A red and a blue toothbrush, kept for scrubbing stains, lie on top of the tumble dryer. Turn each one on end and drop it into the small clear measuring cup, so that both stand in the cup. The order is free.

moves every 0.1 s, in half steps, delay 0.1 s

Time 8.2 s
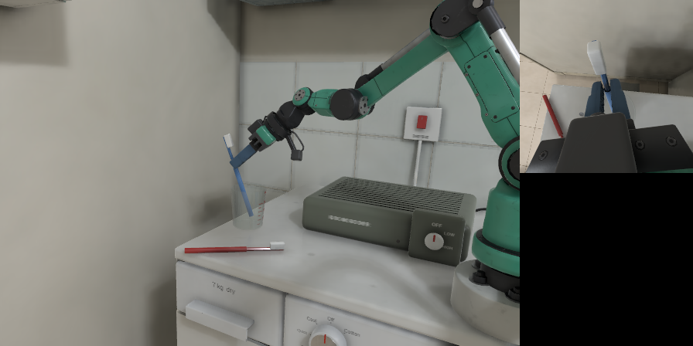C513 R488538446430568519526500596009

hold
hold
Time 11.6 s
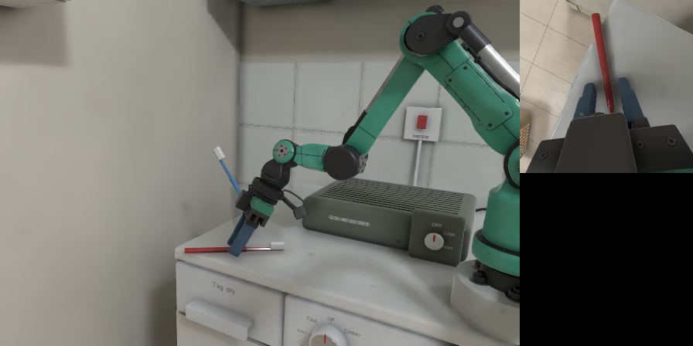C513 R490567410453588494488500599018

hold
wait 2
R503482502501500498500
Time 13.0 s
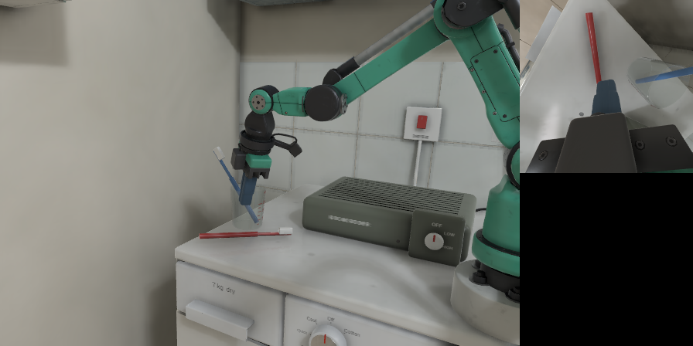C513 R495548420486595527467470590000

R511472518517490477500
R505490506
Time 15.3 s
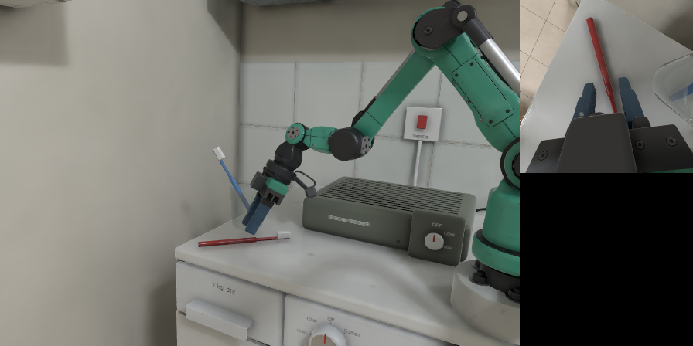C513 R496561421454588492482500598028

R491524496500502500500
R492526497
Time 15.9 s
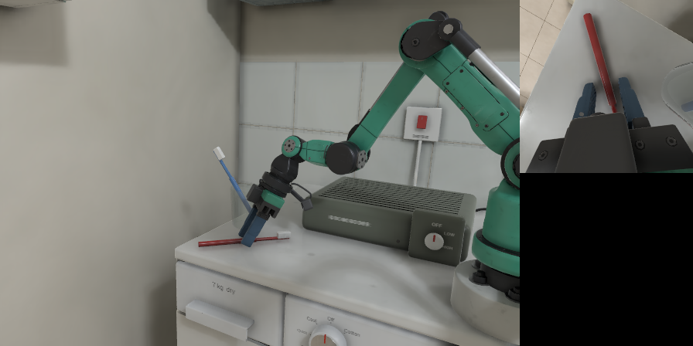C513 R495567420453588492483500599028

R500500500500500500472
hold
hold
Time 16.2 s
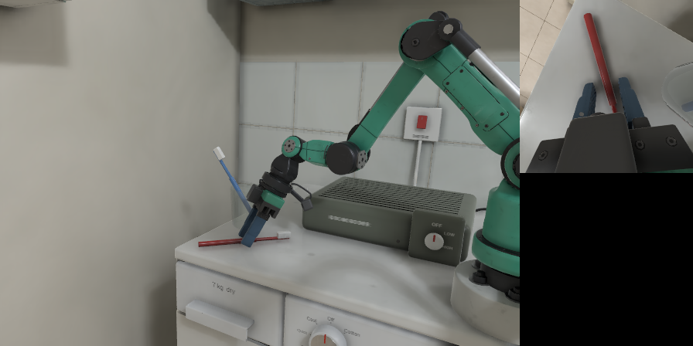C513 R495567420454588492483500599028

hold
hold
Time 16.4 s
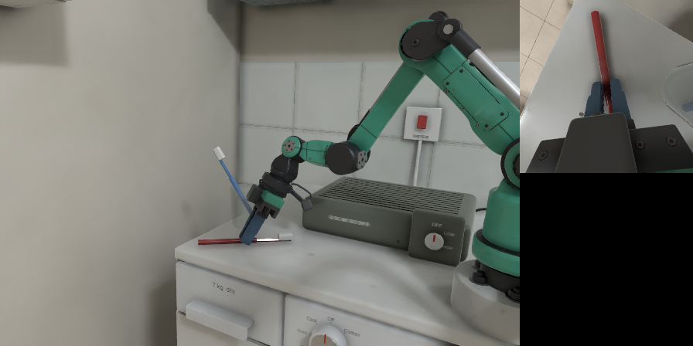C513 R495567420453588492483500599010

hold
R502482501501498498500
R506464505505494496500
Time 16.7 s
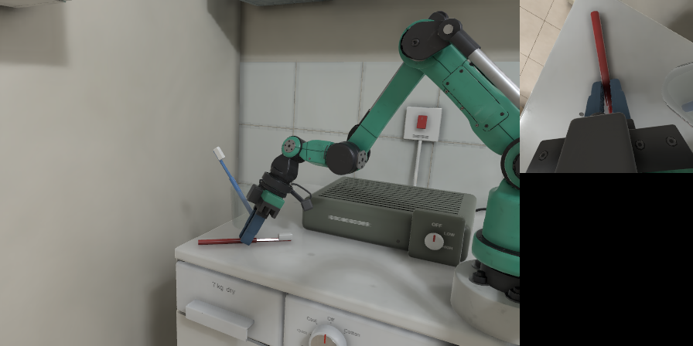C513 R495567420453588492483500599009

R518456513516486489500
R525456521525480483500
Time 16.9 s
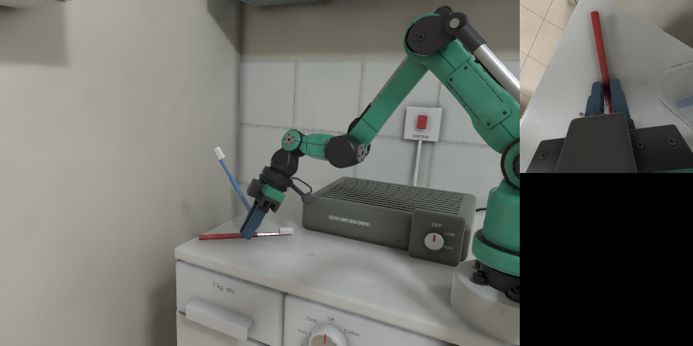C513 R495563420455589493481499598009

R516458519531480478500
R505458516534484478500
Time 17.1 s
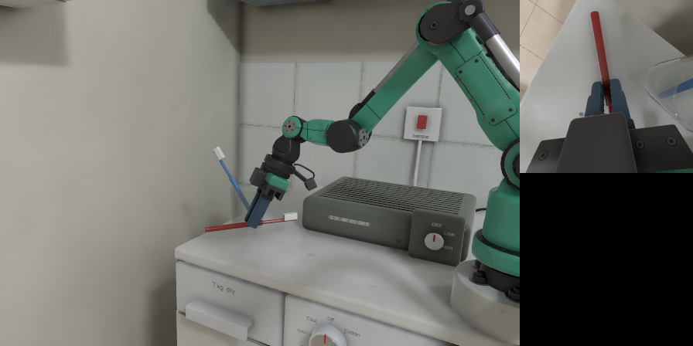C513 R498558422461592497474491596009

R499460514534490478500
R498464513533494475500
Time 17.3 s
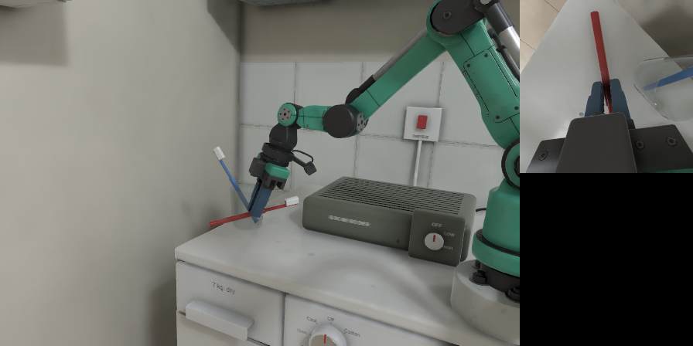C513 R499554424469595507466482592009

R503466512532496474500
R508466513531496475500
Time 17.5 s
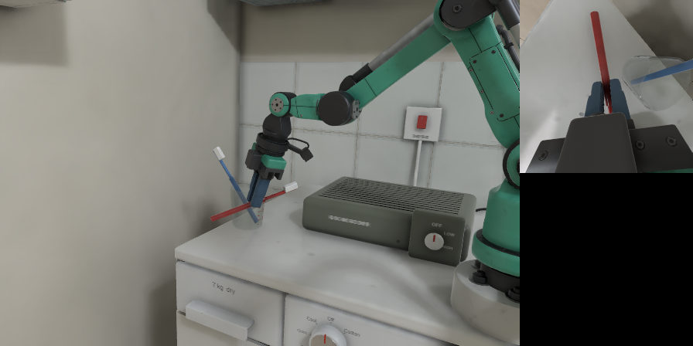C513 R498550426477596518462474589009

R512460514530494473500
R515454516530494470500
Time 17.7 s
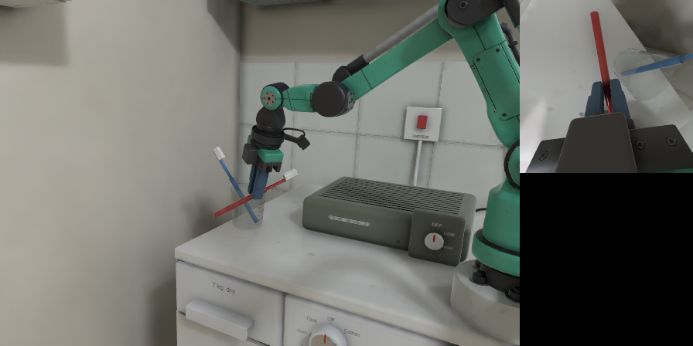C513 R499546427486595528458468585009

R514446518527494467500
R511442518524494468500
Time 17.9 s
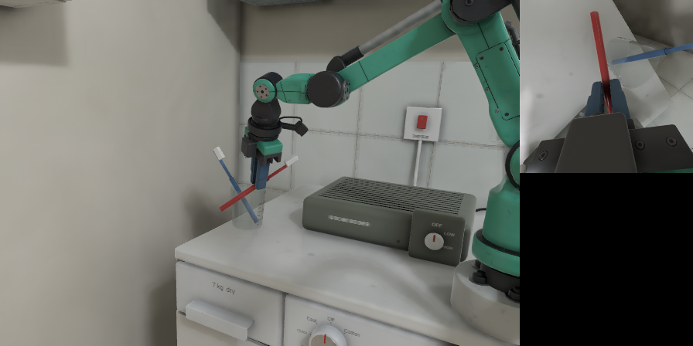C513 R501541429495592539452464580009

R507436520520494463500
R502438524516494462500
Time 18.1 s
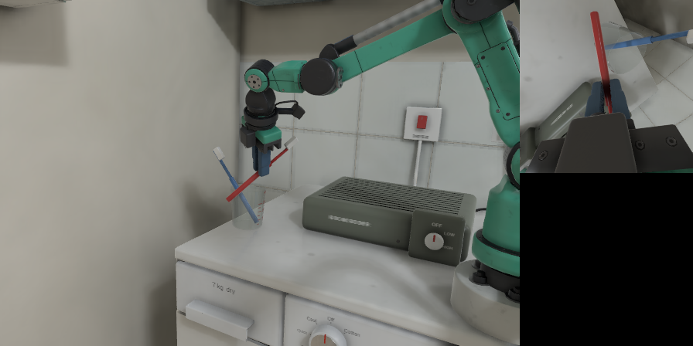C513 R502535431505588547446463576009

R497446530514492458500
R492460534514492458500
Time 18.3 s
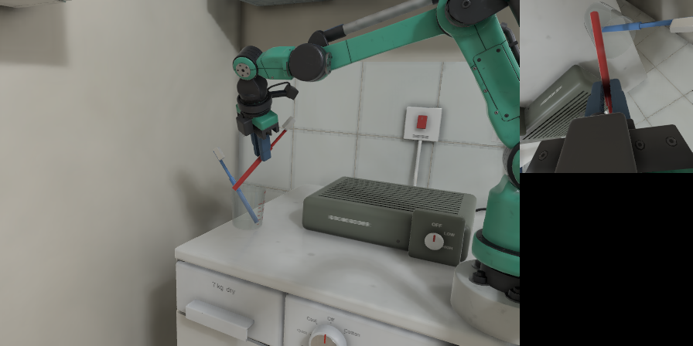C513 R502528433517584552439467573009

R489474539514490458500
R489486542514490461500
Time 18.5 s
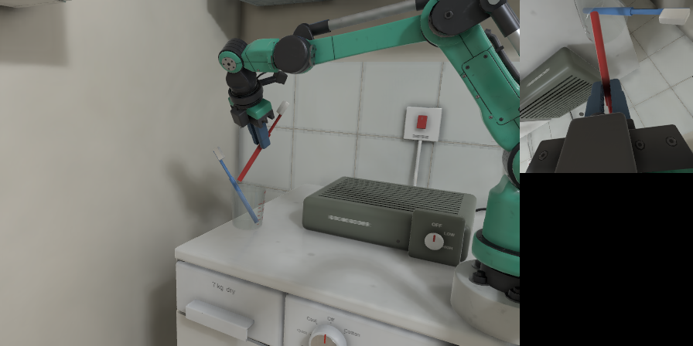C513 R502524437528578556433474569009

R491496538516492465500
R496502532517492470500
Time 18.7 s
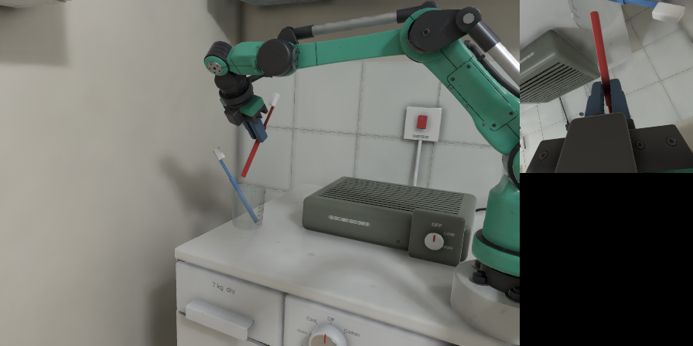C513 R500522441536570561427481565009

R498506523514494478500
R500506517508496486500
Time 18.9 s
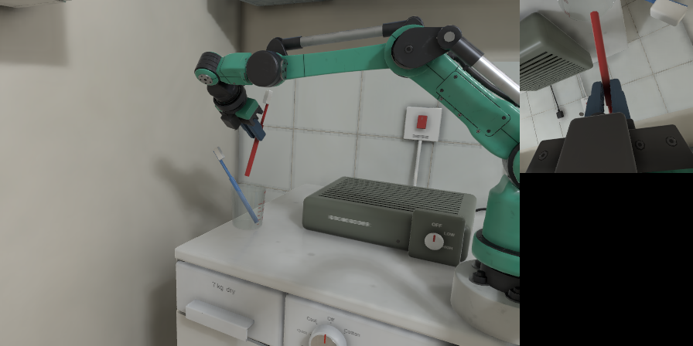C513 R500522445542562566423486562009

R500504507505498494500
hold
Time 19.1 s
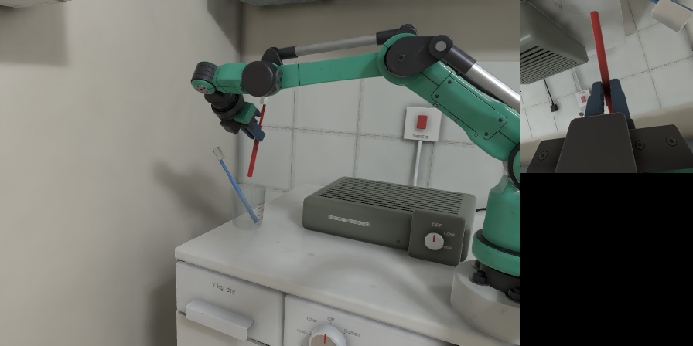C513 R500523447545557569421488561009

hold
hold
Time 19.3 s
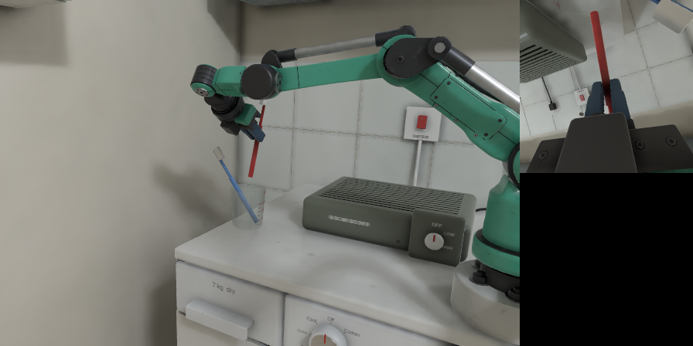C513 R500523447545556570421488560009

R500518500
R499538502
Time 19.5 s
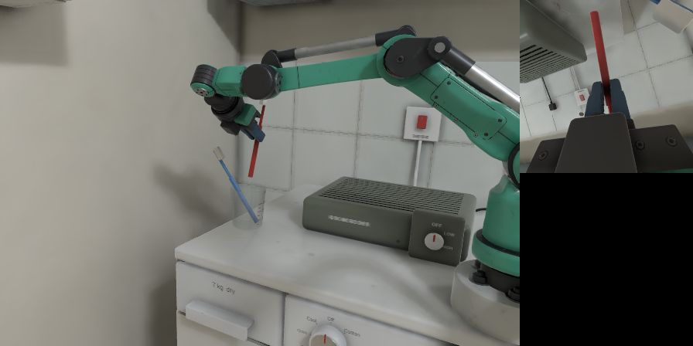C513 R500523447545556570421488560009

R497560500
R496572499
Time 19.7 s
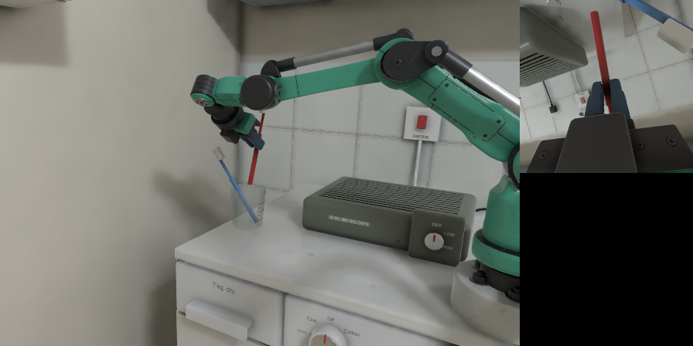C513 R500528447545556570421488560009

R494572498
R496562499
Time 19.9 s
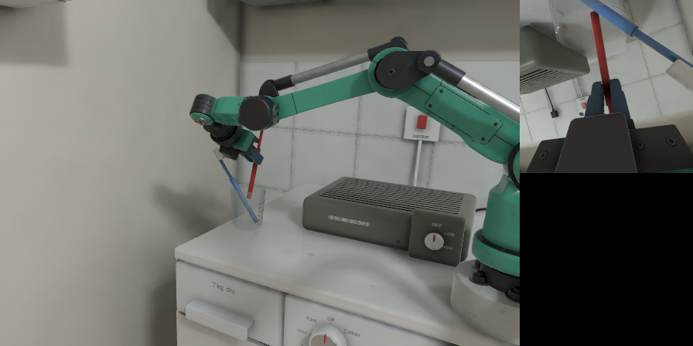C513 R499536447545556570421488560009

R497544500
R498528499500500500519
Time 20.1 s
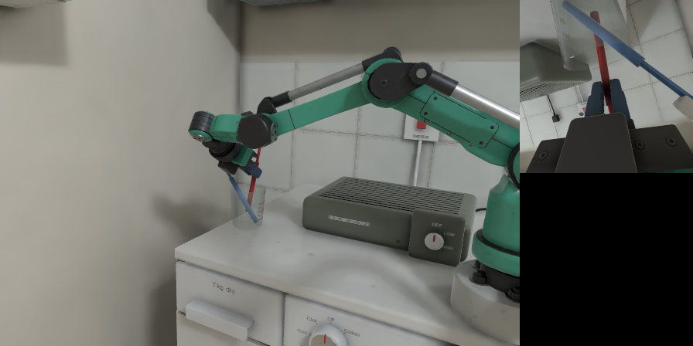C513 R499542447545556570421488560009

R498514499
R500504500
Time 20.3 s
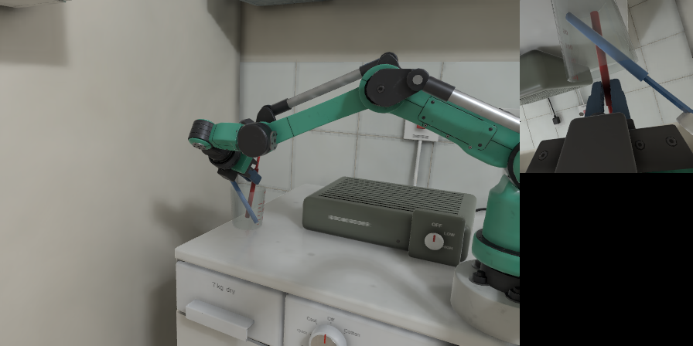C513 R499545447545556570421488560009

hold
hold
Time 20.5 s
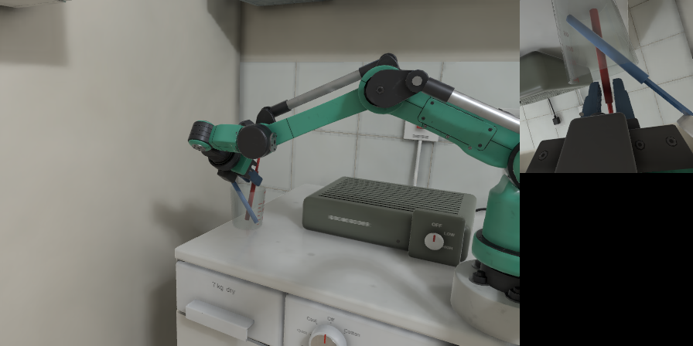C513 R499545447545556570421488560025

hold
hold
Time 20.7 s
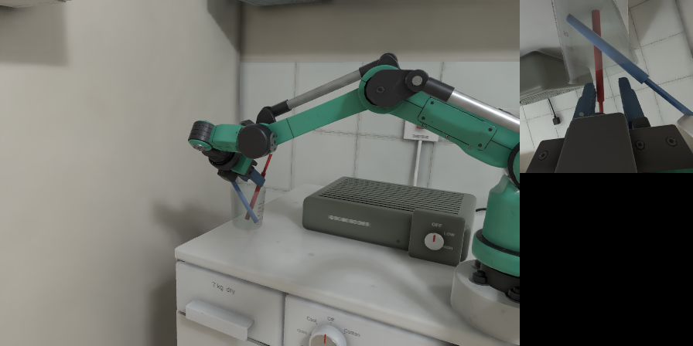C513 R499545447545556570421488560028

hold
R493492490
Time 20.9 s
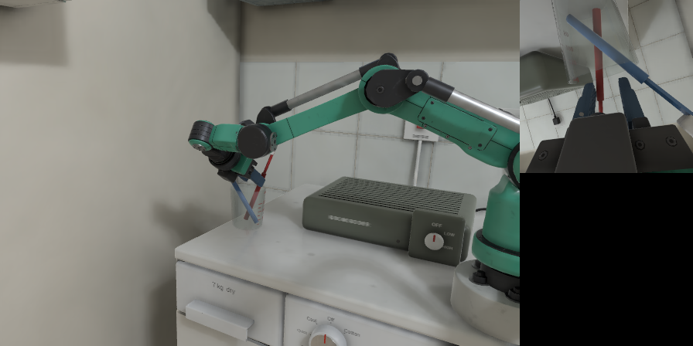C513 R499545447545556570421488560028

R485482476
R476470462
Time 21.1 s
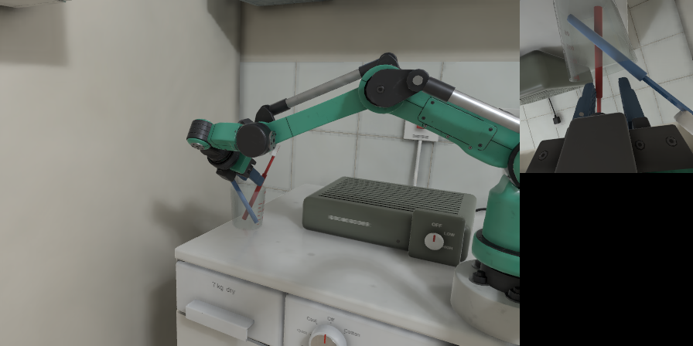C513 R498544445545556570421488560028

R468462452500500500540
R467460451500500500540
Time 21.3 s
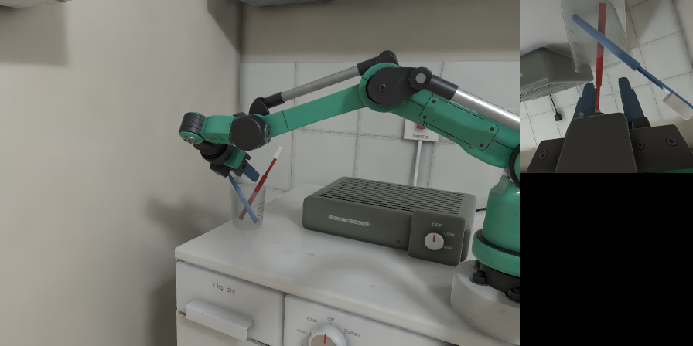C513 R495540441545556570421488560028

R471464456500500500540
R477470463500500500540
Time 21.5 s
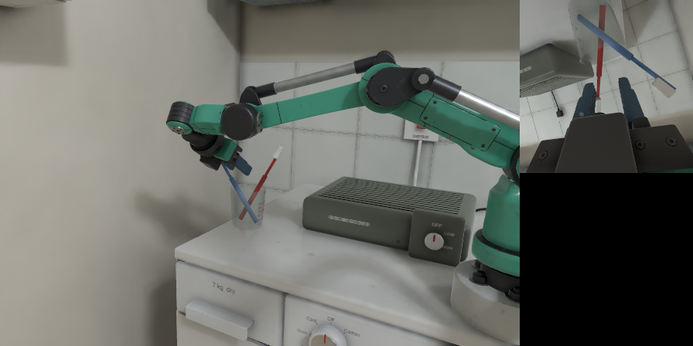C513 R491536436545556570421488560028

R485480476500500500540
R491490488
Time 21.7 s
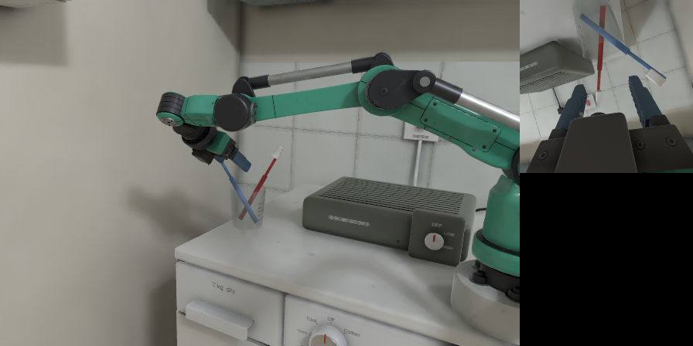C513 R489533432545556570421488560062

R498498496
hold
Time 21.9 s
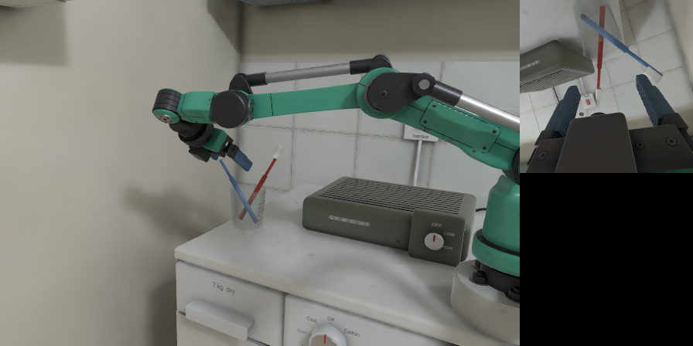C513 R488532431545556570421488560069

hold
hold
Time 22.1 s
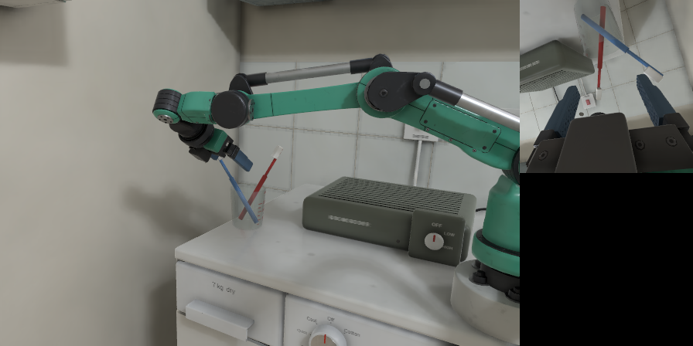C513 R488532431545556570421488560070

hold
hold
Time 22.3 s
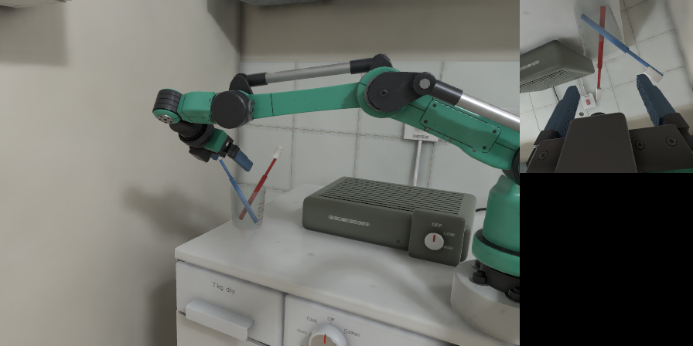C513 R488532431545556570421488560070

hold
hold
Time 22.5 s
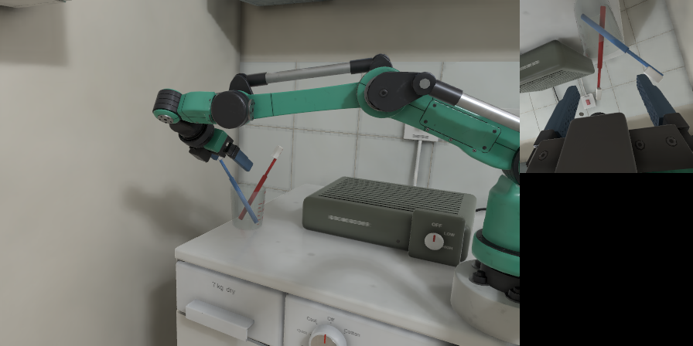C513 R488532431545556570421488560070

hold
hold
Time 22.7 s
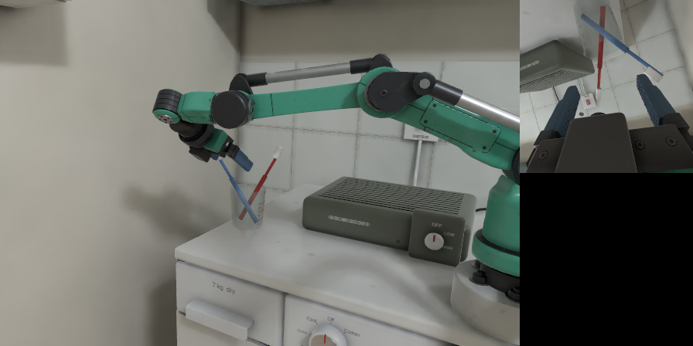C513 R488532431545556570421488560070

done
